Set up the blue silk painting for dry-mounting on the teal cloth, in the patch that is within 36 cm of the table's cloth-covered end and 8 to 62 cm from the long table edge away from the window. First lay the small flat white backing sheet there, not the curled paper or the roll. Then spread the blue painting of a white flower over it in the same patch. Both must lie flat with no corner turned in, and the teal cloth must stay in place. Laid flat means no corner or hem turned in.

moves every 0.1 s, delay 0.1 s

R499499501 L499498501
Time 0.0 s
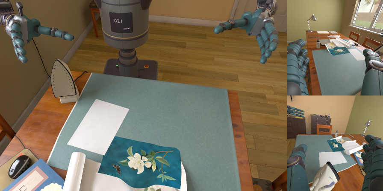C547 R392630453579508439441480422202t500381732i537616735m500616735r463616735e323524556 L611626451440507420420486559202t500620732i537383734m500383734r463383734e621528567

Li500497499r500497499
Li500483493r500483493
Li500472487r500472487
Li500463478r500463478
hold
Li500480485r500480485
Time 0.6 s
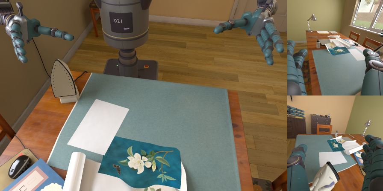C547 R392631452579508439441480422202t500381732i537616735m500616735r463616735e323524556 L611626451440507420420486559202t500620732i537350718m500383734r463350718e621528567

hold
hold
L498498501t500499500i500499499m500501500r500499499
L494499500500501499500t500494500m500506500
L488501498501501498500t500488500m500512500
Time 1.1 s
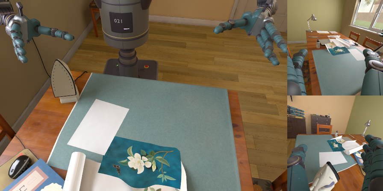C547 R392631453579508439441480422202t500381732i537616735m500616735r463616735e323524556 L611626451440507420420486559202t500619732i537336707m500384735r463336707e621528567

R499498501 L477505494501503497500t500489500m500512500
L467508491502504496500t500490500m500511500
L457511487503505495500t500493500m500511500
L452512486504506493500t500494500m500511500
L449513485504507493500t500494500m500511500
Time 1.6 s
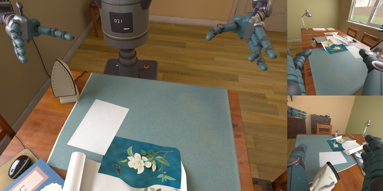C547 R392630452579508439441480422202t500381732i537616735m500616735r463616735e323524556 L595631447436513424423489563172t500604733i537338709m500403735r463338709e618526562

L449513485504507493500t500493499m500511500
L449514485504506493500t500492499m500511500
L448513485504506492500t500492499m500511500
L448513485505506492500t500492500m500510500
L449513485505507492500t500491500m500505500
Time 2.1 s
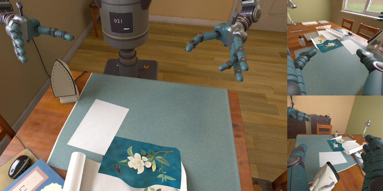C547 R392630453579508439441480422202t500381732i537616735m500616735r463616735e323524556 L569640439430525433430494571144t500593732i537338709m500420735r463338709e612523553

L449514485504507492500t500491500m500503500
L449514485504506492500t500490500
L448513485504506493500t500498500
L448513485504506493500t500496501i500500499m500513500r500500499
L449514485504506492500t500500499i500498498m500501500r500498498
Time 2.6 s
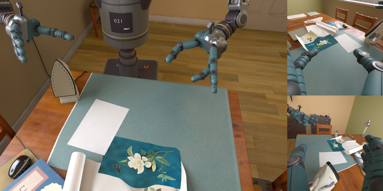C547 R392630453579508439441480422202t500381732i537616735m500616735r463616735e323524556 L543649431426537443438497578131t500583732i537338709m500424735r463338709e604521541

L449514485504506492500t500495500
L449514485504506492500i500496496r500496496
L450514484504506492500i500494494r500494494
L450514484503505492500t500498500
L449515484503505492500i500496496r500496496
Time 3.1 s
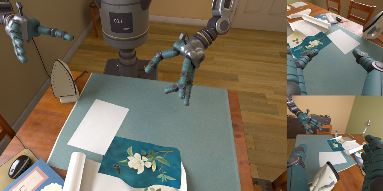C547 R392630452579508439441480422202t500381732i537616735m500616735r463616735e323524556 L517657423426550455447498585125t500579732i537341712m500425735r463341712e592522526

L449516485503505492500i500496496r500496496
L449516485504505491500
L451517485504505491500i500496496r500496496
L450517485503505491500i500496496r500496496e450505467
L451519485503505492500i500496496r500496496e447508468
